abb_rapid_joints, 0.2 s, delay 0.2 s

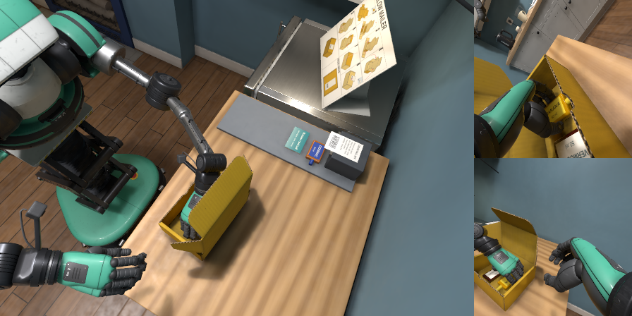R joints 78 70 -46 108 84 -48 36, 602 -222 1071, 28 52 -81, 93 7 37, 28, tips 15 25 124, 21 68 125, 4 68 125, -12 69 122, -28 71 109. L joints 84 7 -55 52 84 -73 -68, 649 -53 870, 23 -7 -97, 13 99 -4, 47, tips 14 -14 124, 21 -75 125, 4 -76 125, -13 -72 121, -27 -71 109. Torso joints 174. Base. Camera 815 -237 1724, -17 45 -87, 88 46 6
T_ROB_R: MoveAbsJ [78.4,70.4,-45.5,108.0,83.9,-48.2,35.7], vmax, fine, tool0;
T_ROB_R: g_MoveTo 27.8;
T_ROB_R: Set_thumb [14.9,25.4,124.0];
T_ROB_R: Set_index [20.6,68.3,125.1];
T_ROB_R: Set_middle [4.5,68.1,124.9];
T_ROB_R: Set_ring [-12.4,68.7,121.6];
T_ROB_R: Set_little [-27.5,71.1,109.1];
T_ROB_L: MoveAbsJ [83.8,6.9,-55.2,52.3,83.9,-72.6,-67.7], vmax, fine, tool0;
T_ROB_L: g_MoveTo 47.1;
T_ROB_L: Set_thumb [13.8,-13.6,124.2];
T_ROB_L: Set_index [21.0,-75.4,125.4];
T_ROB_L: Set_middle [4.1,-76.0,125.4];
T_ROB_L: Set_ring [-12.8,-72.1,121.1];
T_ROB_L: Set_little [-27.5,-71.1,109.1];
Set_torso [174.0];
Set_base [0.0,0.0,0.0];

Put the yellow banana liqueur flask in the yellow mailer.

T_ROB_R: MoveAbsJ [78.4,70.3,-45.5,107.9,83.9,-48.2,35.6], vmax, fine, tool0;
T_ROB_R: g_MoveTo 27.9;
T_ROB_R: Set_thumb [15.0,25.2,124.3];
T_ROB_R: Set_index [20.3,68.3,125.4];
T_ROB_R: Set_middle [4.5,67.7,125.0];
T_ROB_R: Set_little [-27.5,71.2,109.2];
T_ROB_L: MoveAbsJ [83.6,6.8,-55.2,52.1,83.8,-72.5,-68.0], vmax, fine, tool0;
T_ROB_L: g_MoveTo 51.8;
T_ROB_L: Set_thumb [13.8,-11.2,124.3];
T_ROB_L: Set_index [21.1,-79.0,125.6];
T_ROB_L: Set_middle [3.8,-79.5,125.7];
T_ROB_L: Set_ring [-12.8,-74.9,121.1];
T_ROB_L: Set_little [-27.5,-74.2,109.1];
Set_base [-0.1,0.0,0.0];
